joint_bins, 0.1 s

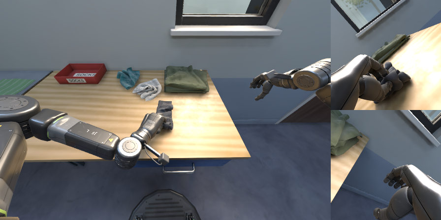R joints 74 77 -53 101 61 -63 35, 562 -459 922, 17 -3 -98, 97 -17 18, 63, tips 15 8 124, 21 86 125, 4 86 125, -12 86 122, -28 88 110. L joints 97 32 -115 135 -4 -76 103, 445 0 834, 49 -23 -84, -75 37 -54, 1, tips 18 -45 121, 23 -61 126, 3 -59 126, -12 -52 122, -28 -54 109. Torso joints 185. Base. Head -2 39. Camera 157 -5 1265, 66 -3 -75, -4 -100 0

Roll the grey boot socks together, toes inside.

128 128 128 128 128 128 128 168 128 128 128 128 128 128 128 128 128 128 128 128 128 128 128 135 127 133 126 151 133 122 0 128 128 128 128 128 128 128 128 128 128 128 128 128 128 128 128 128 128 128 128 128
